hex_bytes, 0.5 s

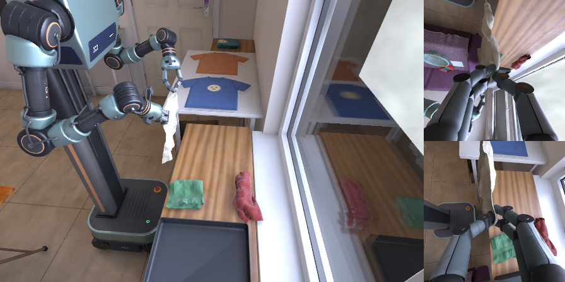R -184 549 745, 23 77 60, 97 -19 -14, 0, tips 0 -6 146, 12 5 148, -12 0 146. L -168 549 984, 14 77 -62, 98 -3 20, 0, tips 0 2 145, 12 -4 147, -12 -2 146. Base. Camera 846, 1 66 75, 100 -1 0

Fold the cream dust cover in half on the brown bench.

77873989E8177E2809FFF8008008008008008008008008008B976489C80C83078EFFF800800800800800800800800800800800800
